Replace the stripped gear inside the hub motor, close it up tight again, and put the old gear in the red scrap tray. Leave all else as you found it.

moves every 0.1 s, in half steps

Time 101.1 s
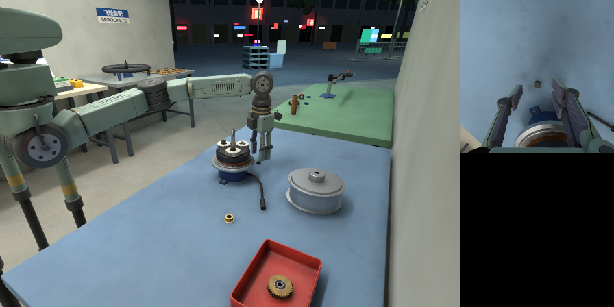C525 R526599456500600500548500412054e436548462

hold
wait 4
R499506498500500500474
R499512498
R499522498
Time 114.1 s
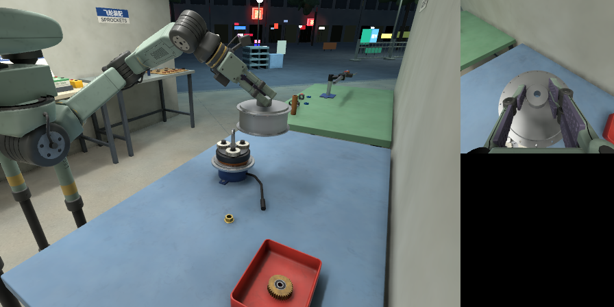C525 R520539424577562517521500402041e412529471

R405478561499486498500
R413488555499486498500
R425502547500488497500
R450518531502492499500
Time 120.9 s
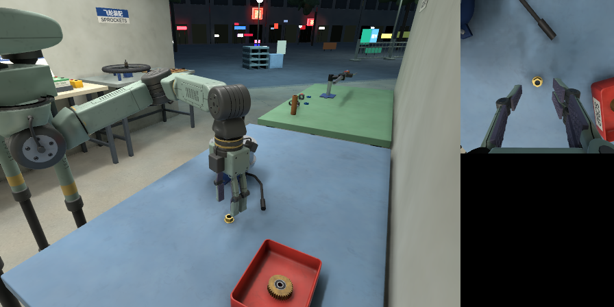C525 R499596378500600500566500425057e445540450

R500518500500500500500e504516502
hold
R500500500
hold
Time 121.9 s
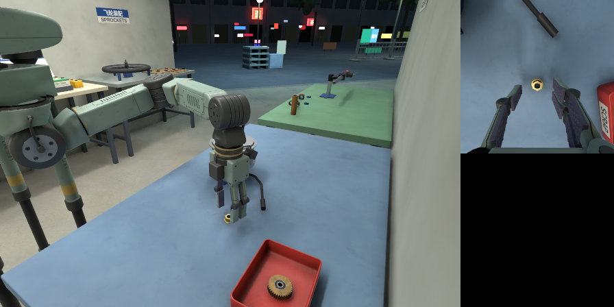C525 R499601378500600500565500424057e446543451

R500524500
R500522500
R500518500
hold
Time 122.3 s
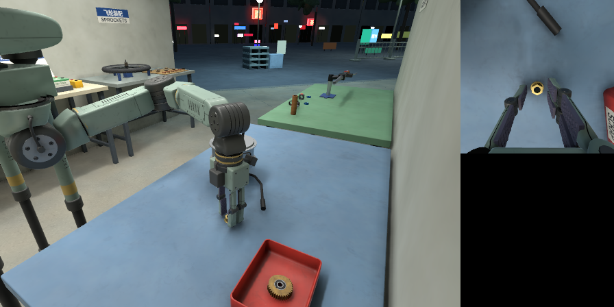C525 R499605378500600500565500424034e446545451

R500504500
hold
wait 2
R500500500500500500470
hold
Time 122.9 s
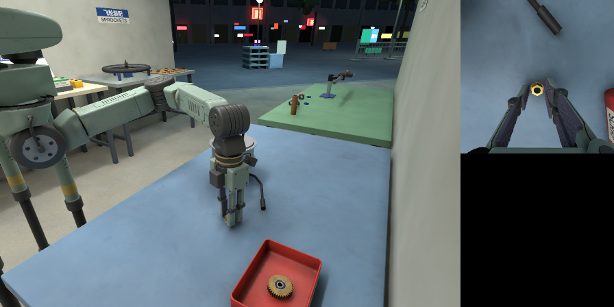C525 R499605378500600500565500424028e446545451

hold
hold
hold
hold
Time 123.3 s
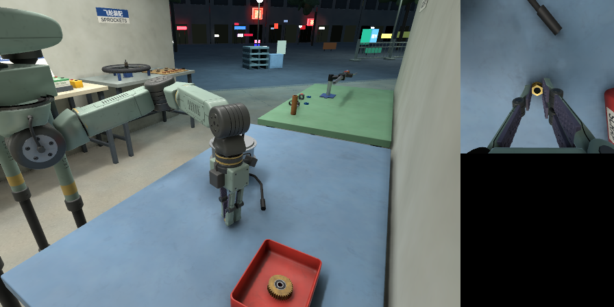C525 R499605378500600500565500424019e446545451

hold
hold
R500498500
R500486500
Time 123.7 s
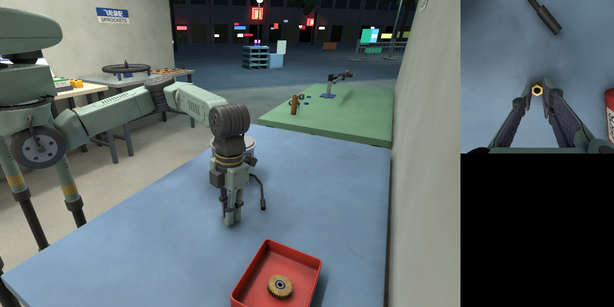C525 R499605378500600500565500424019e446545451

R498470501
R501446507500494500500
R502424514500488500500
R503406526500478500500
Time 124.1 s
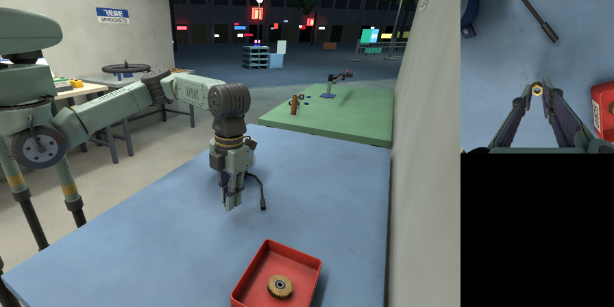C525 R499592380500600500570500428019e444540451

R502400540500468500500
R504404554500456500500
R504408567501446502500
R503418576501438502500
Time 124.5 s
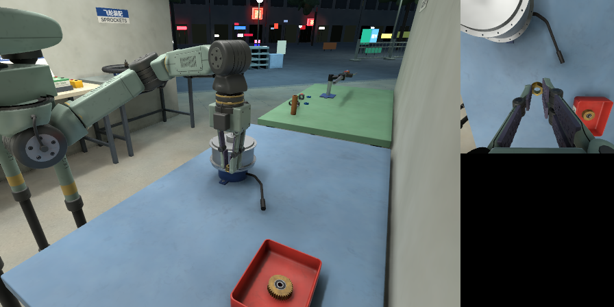C525 R499573391500600500589500455019e437529454

R504426583500432500500e456462519
R506436591500424500500
R507444596501420502500e457472518
R507456596501420502500e470494520
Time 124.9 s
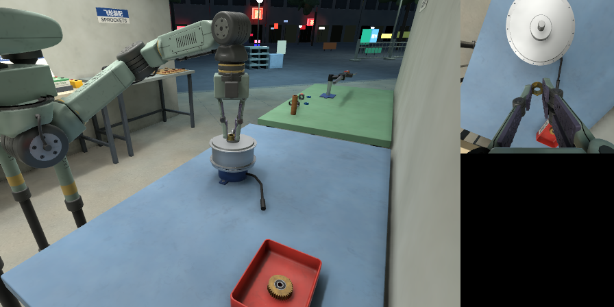C525 R500560410500600500600500508019e428522457

R507464599500420500500e474502522
R507478599500420500500e475508523
R506490594501424502500e481512521
R505510577501436502500e483514520
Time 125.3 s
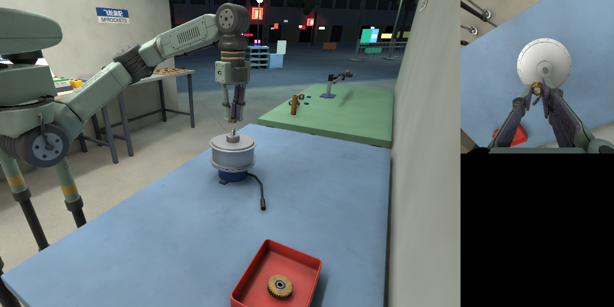C525 R501556430500600499580501560019e423523462

R504528557503452500500
R503534529502474499500
R502530512
R500518500
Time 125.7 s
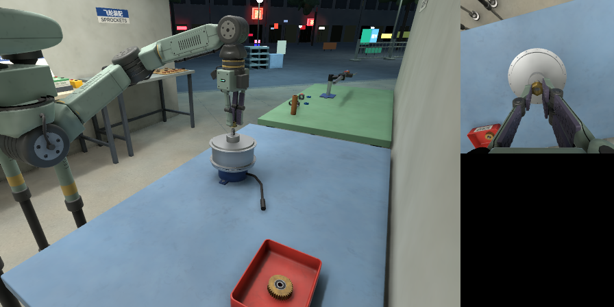C525 R502562436500600500569500572019e420526465

hold
hold
hold
R500506500
R502510499
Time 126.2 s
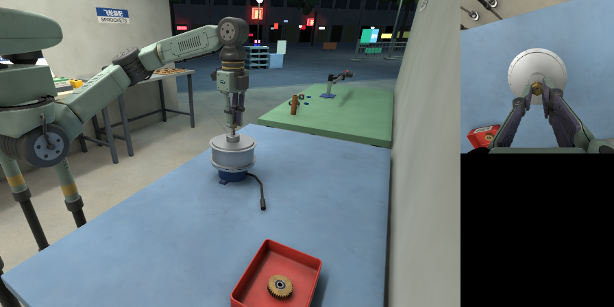C525 R502563436500600500570500572019e420526466

R503516500
R500518500
R500518500
R500514500
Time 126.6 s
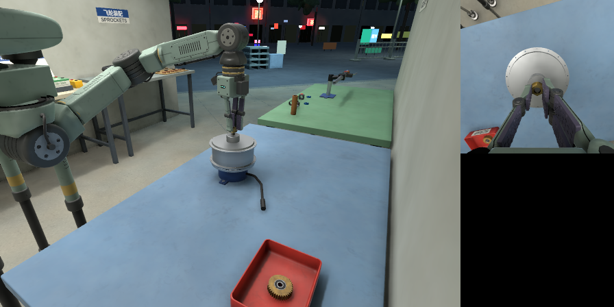C525 R502566435500600500570500572019e420527466

R500508500
hold
hold
R500502500500524500500
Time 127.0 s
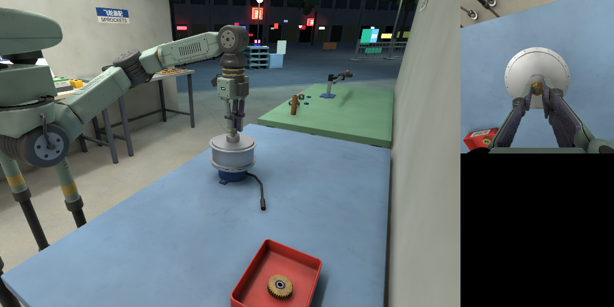C525 R502567436500600500570500571019e420528467

R500502500500554500500
R500504500500584500500
R500504500500606500500
R500504500500616500500
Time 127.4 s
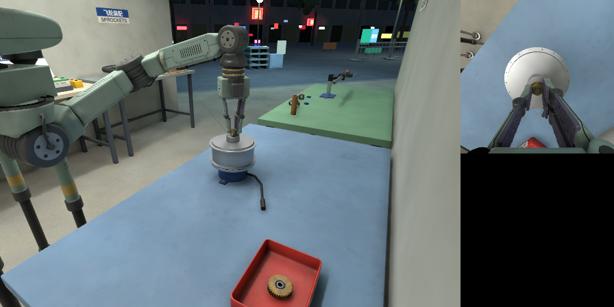C525 R502567435500600500599500516019e421531467

R500504500500618500500
R500504500500618500500e501506502
R500504500500620500500
R500504500500618500500e504508502
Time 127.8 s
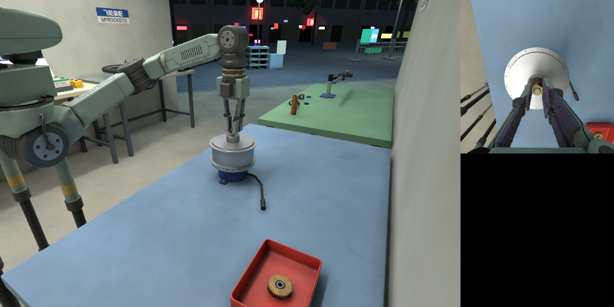C525 R502567435500600500579500438019e422533468

R500504500500620500500e498500501
R500502500499618498500
R500502500500618500500e501506502
R500504500500618500500e497496500
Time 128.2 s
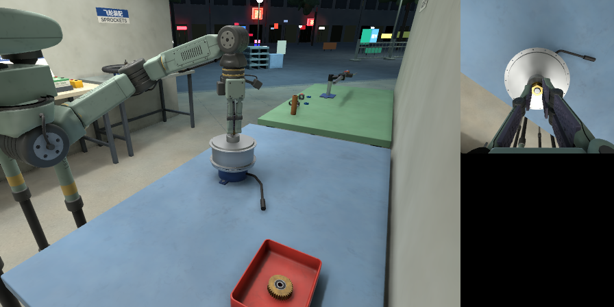C525 R502567436500600500507500400019e422534468

R500504500500620500500
R500504500500618500500e500498500
R500504500500620500500e496496501
R500504500500618500500
